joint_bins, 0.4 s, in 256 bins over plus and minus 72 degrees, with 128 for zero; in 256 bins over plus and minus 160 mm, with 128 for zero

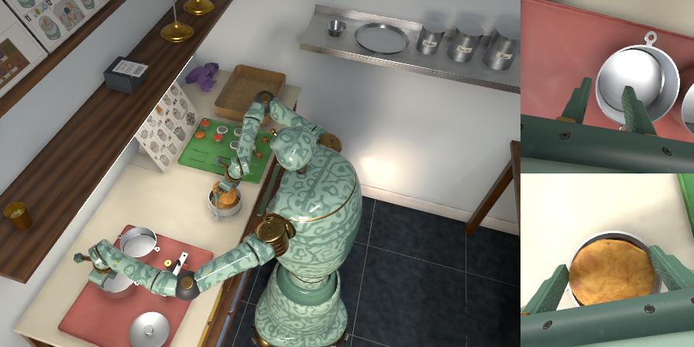R joints 121 11 -113 120 93 -83 132, 455 -3 101, 44 5 -89, 12 -99 0, 101. L joints 87 63 -63 61 108 -103 -145, 589 566 121, 23 4 -97, 13 -99 -1, 40. Torso joints 239. Base. Camera -196 987 1556, 28 -60 -75, -89 -46 4

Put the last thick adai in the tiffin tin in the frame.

122 126 124 127 120 129 131 224 128 128 128 128 128 128 128 92 128 128 128 128
